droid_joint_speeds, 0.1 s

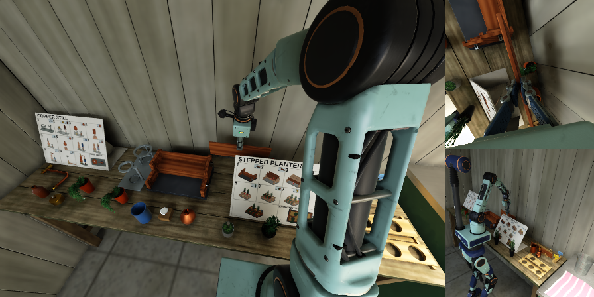R joints -12 22 9 106 -10 42 -64, 527 150 259, 21 0 -98, 98 0 21, 8. Torso joints 420. Base. Camera 0 147 759, 70 11 -71, 15 -99 0

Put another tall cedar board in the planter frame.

[-0.39, 0.21, 0.07, -0.37, -0.05, 0.34, 0.45, 1.00, 0.000, 0.000, 0.000, 0.00]
